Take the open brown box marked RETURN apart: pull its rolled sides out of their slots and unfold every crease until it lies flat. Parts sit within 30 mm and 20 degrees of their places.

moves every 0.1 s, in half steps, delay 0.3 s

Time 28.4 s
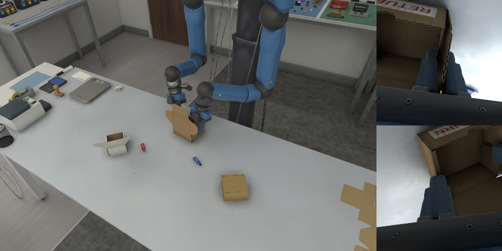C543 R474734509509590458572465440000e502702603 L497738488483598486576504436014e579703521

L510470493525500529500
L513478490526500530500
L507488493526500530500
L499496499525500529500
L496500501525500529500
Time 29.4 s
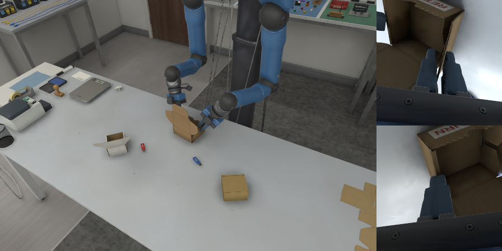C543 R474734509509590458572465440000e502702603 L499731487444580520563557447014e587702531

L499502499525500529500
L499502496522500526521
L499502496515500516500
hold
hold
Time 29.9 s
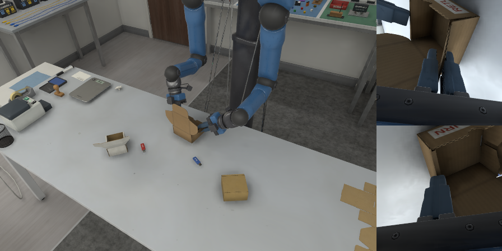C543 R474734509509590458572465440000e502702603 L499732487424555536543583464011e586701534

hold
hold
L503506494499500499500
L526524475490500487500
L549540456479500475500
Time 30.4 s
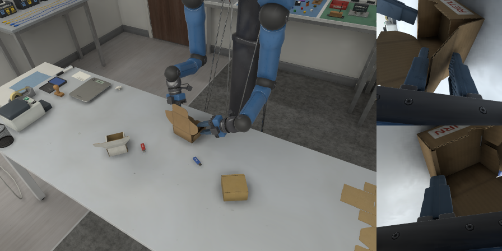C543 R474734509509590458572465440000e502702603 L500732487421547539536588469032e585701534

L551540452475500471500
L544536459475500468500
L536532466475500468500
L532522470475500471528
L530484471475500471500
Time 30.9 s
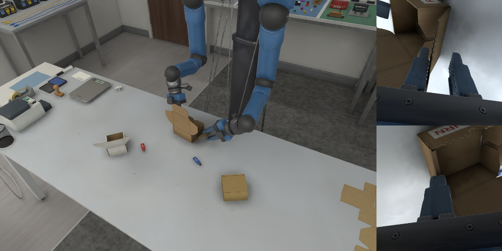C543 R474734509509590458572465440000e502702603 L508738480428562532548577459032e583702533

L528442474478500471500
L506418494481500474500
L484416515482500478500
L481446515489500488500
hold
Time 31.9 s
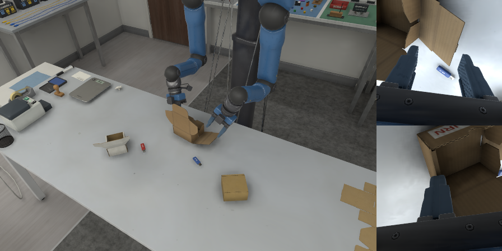C543 R474734509509590458572465440000e502702603 L516724475458591507571537440060e584702529

L438490553485500481500
L433518560482500481500
L443556554482500484500
L466582537483500488500
L487590521489500494500
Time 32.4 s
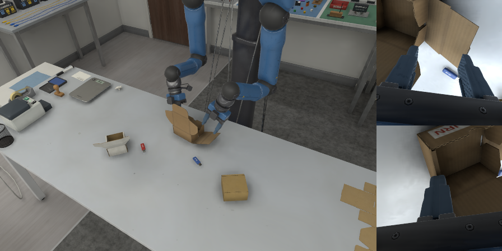C543 R474734509509590458572465440000e502702603 L509723481465594502573529439060e584702526

L503580506
L514560495
L530532485
L544510480500500500500
L554500482
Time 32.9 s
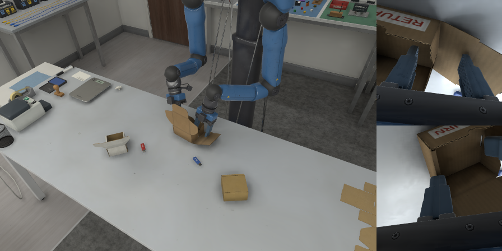C543 R474734509509590458572465440000e502702603 L502742490474596490576514436060e589702525

L556500486
L544502488
L529502489
L513502493
L497502497
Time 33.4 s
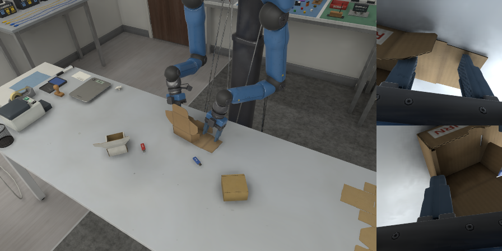C543 R474734509509590458572465440000e502702603 L514746486473596490576514436060e597700532

L457500504491498505500
L421500509483496514500
L418500501480496516500
L438498484481498518500
L466498458487498512500
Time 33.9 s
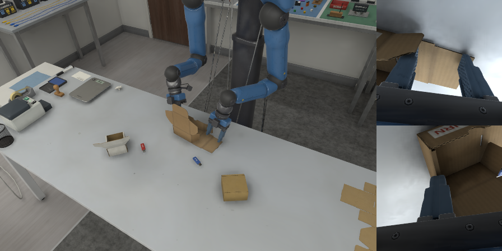C543 R474734509509590458572465440000e502702603 L514746485472595487576514436060e599699533

L489500439493498507500
L503500434
L512502439497500503500
L514502454
L514502468
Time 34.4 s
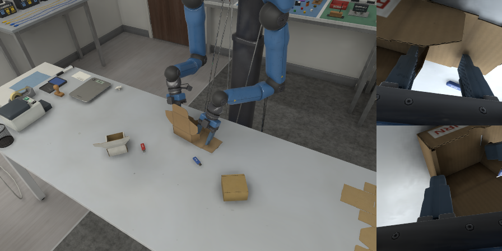C543 R474734509509590458572465440000e502702603 L501745479461588473576514436060e595701529

L508500482
hold
hold
hold
hold
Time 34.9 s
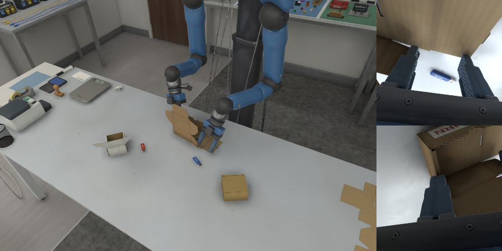C543 R474734509509590458572465440000e502702603 L505745468460587472576514436060e592701531

L489488527513500505460
R501522501 L481476556527502508460
R501510501 L474478571532504511460
R501496501506500503520 L467486575535506514500
R504488502514498512500 L464494570535506517500
R507484502522498520500 L464502558533506518460
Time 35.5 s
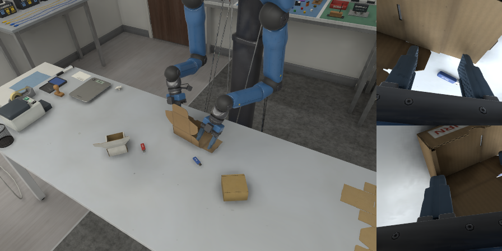C543 R474734509509590458572465440000e502702603 L503743474457588480575522437060e592701531

R508490500526498525500 L473512545532506519464
R506498500526500525500 L479518531528506521500
R504502502526500525500 L485522517515504513500
R501506501526500525500 L491526508
R501510501521500522500 L496524504
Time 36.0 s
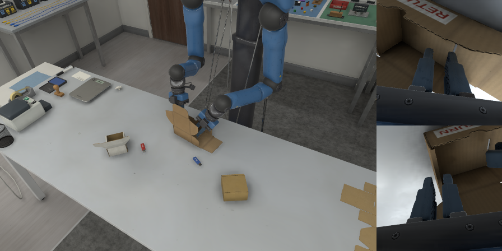C543 R475731509497596472576484437020e498703597 L494742491444582510566551445019e592701531

R501512501514500515500 L500520503
R500516500507500507500 L501520501
R500518500 L501524501501500499500
R497512500 L501526501
hold
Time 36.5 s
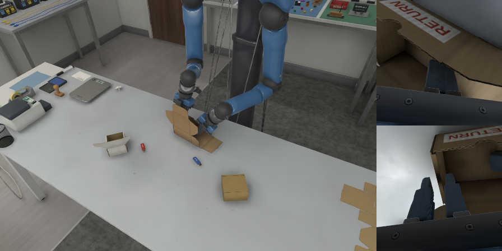C543 R476733509477597492576513436020e497702589 L492747493439578516562559448000e592701531

hold
hold
hold
hold
R497502497
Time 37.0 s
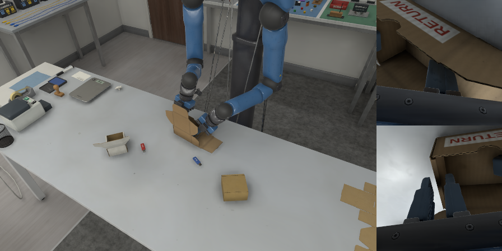C543 R476735509476597493576514437020e497702589 L492747493438577517561560448000e591701531

R496502496
hold
R497500497
hold
hold
R499500499500500500480
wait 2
R497502497
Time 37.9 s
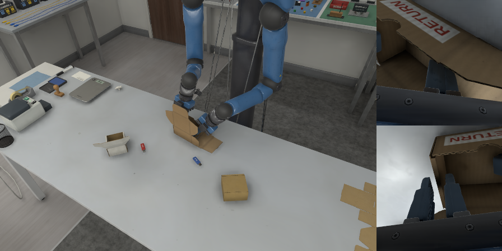C543 R476735509476597492576514437020e497703589 L492747493438577517561560448000e591701531

hold
hold
R497502500496500493500
R496502498486502483500
R497502497479502475500
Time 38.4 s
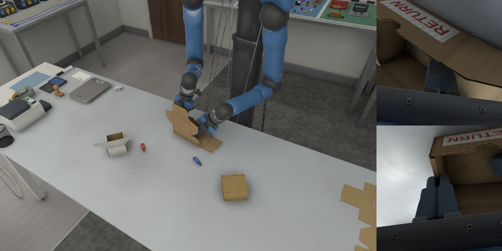C543 R476735509476597492576513436006e497703589 L492747493438577517561560448000e591701531

R497502497478502474500
R497502497477502472500
R497502497477502472500
R497502497475502471500
R496502498475502471500
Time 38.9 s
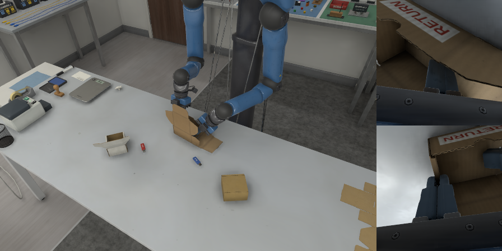C543 R476735509495597477576489436005e497703595 L492747493438577517561560448000e591701531

R496502498477502472500
R497502497477502472500
R497504497478502471500
R497506497478502471500
R499506499478502471500
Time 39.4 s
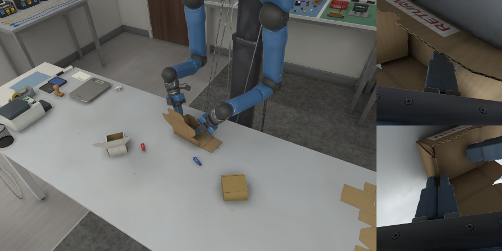C543 R476735509520587456569455443006e502702601 L492747493438577517561560448000e591701531

R499506499477502472500
R497506497484502480511
R497506497493502490500
hold
hold
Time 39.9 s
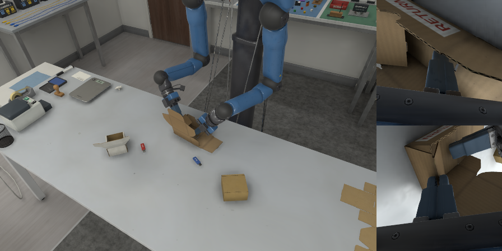C543 R475734509540567438553427456003e506702602 L492747493438577517561560448000e591701531

hold
hold
R496494501507500507540
R490480507516500520540
R488470508523500528540
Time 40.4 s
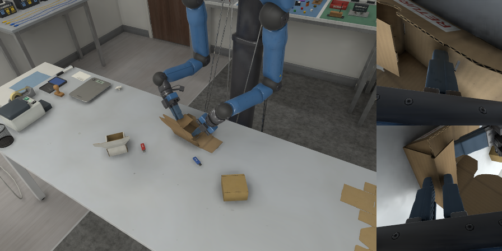C543 R475735509542565437551425457016e507702602 L492747493438577517561560448000e591701531

R493466504526500528534
R499468496526500528500
R502476490525500529500
R506486489525500529500
R507494487525500529500
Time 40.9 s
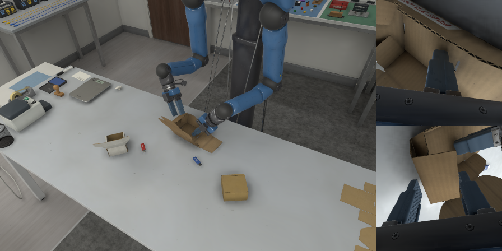C543 R474728511526583450564446445058e504702602 L492747493438577517561560448000e591701531

R505500490521500522500
R500502494510500510500
hold
hold
hold
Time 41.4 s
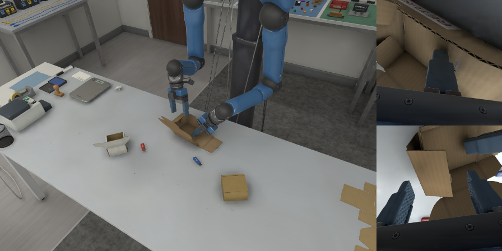C543 R476725509504595468574476437078e498703595 L492747493438577517561560448000e591701531

hold
hold
R499504499
hold
hold
R497502497
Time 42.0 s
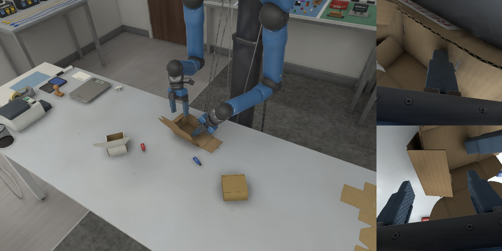C543 R476725509504595468574476437078e498703595 L492747493438577517561560448000e591701531

hold
R497502497501500501500
R492512500511498512500
R486528500521498522500
R489554497519500520500
R496572493514500515500
R499550496505500509500
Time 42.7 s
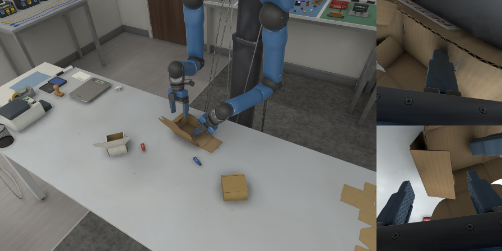C543 R475727509498596474576484437078e498703594 L492747493438577517561560448000e591701531

R499516499
R499502499500500500500
R497502497501500499460
R497502497501500499460
R499500499500500500460
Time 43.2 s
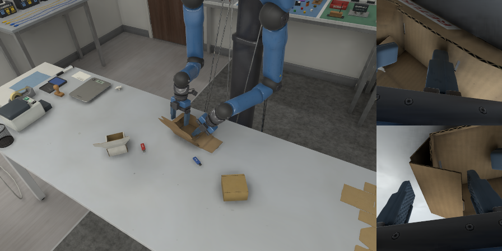C543 R474738508489598481577497436078e497703594 L492747493438577517561560448000e591701531

R500500497500500500460
R499500499500500500460
R497502497500500500490
R497504497500500500490
R497502497500500500490
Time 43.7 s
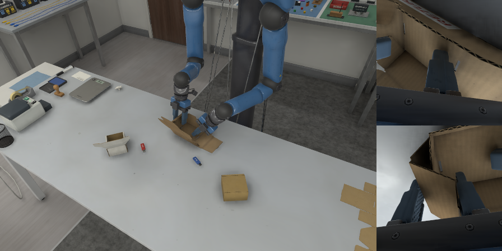C543 R474738508489598482577497436041e497703594 L492747493438577517561560448000e591701531

hold
hold
hold
hold
hold
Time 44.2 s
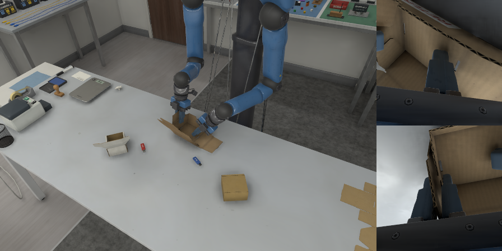C543 R474738508488598482577497436013e497703594 L492747493438577517561560448000e591701531

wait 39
R497486497489500486500
R494472500480500473500
R488472508475500471500
R487478512475500471500
R493488507474500470500
R499496499475500471500
R502500496477500470500
